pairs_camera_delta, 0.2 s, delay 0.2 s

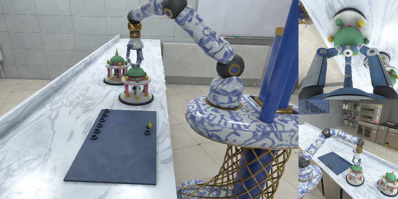R -76 -202 1161, 1 91 41, -69 -30 66, 18, tips 0 -17 146, 15 8 146, -14 8 146. Base. Camera 509, 2 -91 -41

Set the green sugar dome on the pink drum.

position x=-1 y=+6 z=+3 grip=-15 thumb thumb_x=+0 thumb_y=+8 thumb_z=-3 index index_x=-8 index_y=-6 index_z=-4 middle middle_x=+9 middle_y=-8 middle_z=-5
